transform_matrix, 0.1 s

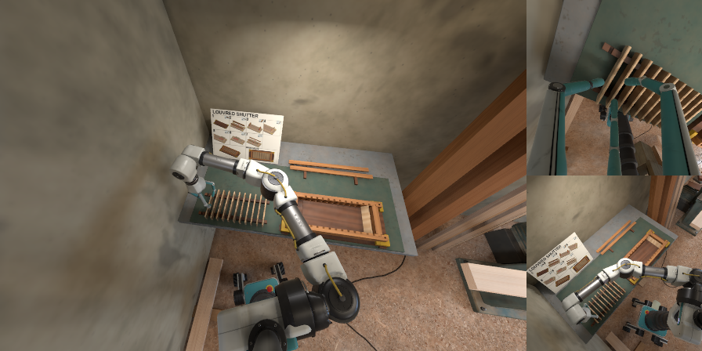R 554 181 98, -4 -8 -100, -35 -93 9, 46, tips 0 -29 199, 25 15 200, -26 15 200. Base. Camera 120 -14 997, 49 -11 -86, -21 -98 0
matrix: 0.935 -0.352 -0.040 0.554 -0.354 -0.931 -0.083 0.181 -0.009 0.092 -0.996 0.098; gripper: 0.046; thumb: 0.000 -0.029 0.199; index: 0.025 0.015 0.200; middle: -0.026 0.015 0.200
base: 0.000 0.000 0.000

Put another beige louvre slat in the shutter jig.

matrix: 0.938 -0.345 -0.032 0.558 -0.346 -0.934 -0.085 0.188 -0.001 0.091 -0.996 0.080; index: 0.026 0.015 0.200; middle: -0.025 0.015 0.200
